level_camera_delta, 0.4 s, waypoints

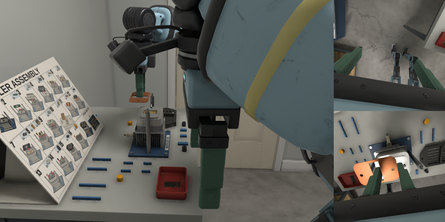R -80 284 825, -2 100 0, 4 0 100, 33. L 43 190 288, 0 100 0, 1 0 100, 110. Base. Camera 471, 0 39 92, 100 0 0

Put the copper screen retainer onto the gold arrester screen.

R529534529500500499467 L500500500 B500500500
